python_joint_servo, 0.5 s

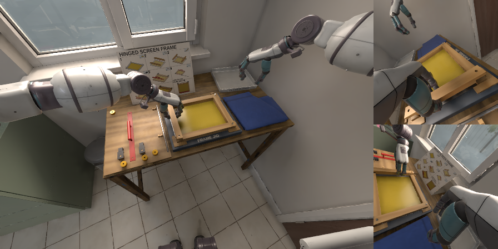R joints 114 70 -97 95 107 -51 -30, 728 -400 224, -1 0 -100, 68 74 -1, 50, tips 22 23 153, 30 93 155, 6 93 154. L joints 101 38 -100 99 96 -40 -27, 673 0 69, 0 -1 -100, -17 98 -1, 24, tips 21 -36 153, 30 -80 154, 6 -81 154. Torso joints 485. Base. Head -8 54. Camera 186 -10 640, 59 -8 -80, -13 -99 0
right.servo_j([1.982, 1.227, -1.691, 1.658, 1.873, -0.894, -0.517])
right.gripper.move(0.050)
right.move_thumb(0.022, 0.023, 0.153)
right.move_index(0.030, 0.093, 0.155)
right.move_middle(0.006, 0.093, 0.154)
left.servo_j([1.769, 0.671, -1.739, 1.721, 1.671, -0.700, -0.473])
left.gripper.move(0.024)
left.move_thumb(0.021, -0.036, 0.153)
left.move_index(0.030, -0.080, 0.154)
left.move_middle(0.006, -0.081, 0.154)
torso.move(0.485)
base.move(0.000, 0.000, 0.000)
head.move(-0.134, 0.935)

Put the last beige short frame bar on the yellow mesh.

right.move_middle(0.006, 0.094, 0.154)
left.servo_j([1.760, 0.670, -1.737, 1.712, 1.673, -0.698, -0.483])
left.gripper.move(0.009)
left.move_thumb(0.024, -0.065, 0.143)
left.move_index(0.030, -0.062, 0.148)
left.move_middle(0.006, -0.072, 0.151)
head.move(-0.133, 0.935)
